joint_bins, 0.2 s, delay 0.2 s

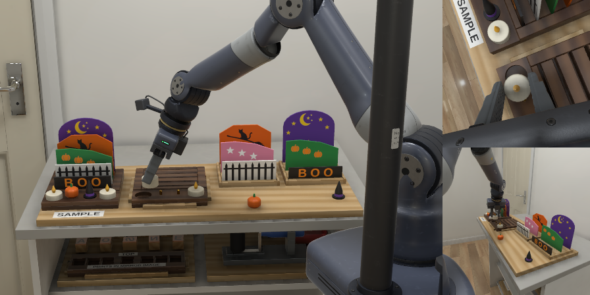R joints -35 47 76 23 37 132, 521 380 87, 18 40 -90, 92 -40 0, 35. Torso joints 512. Camera -976 774 708, 88 -33 -34, -36 -93 -1

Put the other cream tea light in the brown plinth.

127 130 127 128 127 128 72 128
